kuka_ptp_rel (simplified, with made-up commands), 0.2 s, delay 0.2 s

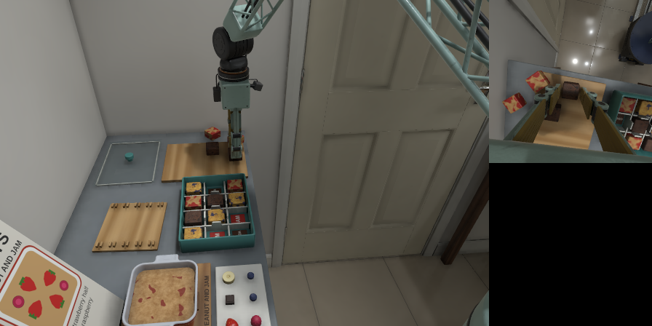R joints 59 50 88 0 42 118, 480 -749 58, 0 0 -100, -5 100 0, 54. Torso joints 171. Camera 534 184 677, -7 -80 -59, -100 9 0

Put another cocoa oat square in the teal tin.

PTP_REL {A1 0.00, A2 0.04, A3 -0.06, A4 -0.01, A5 0.04, A6 -0.01}
GRIP(40.0)
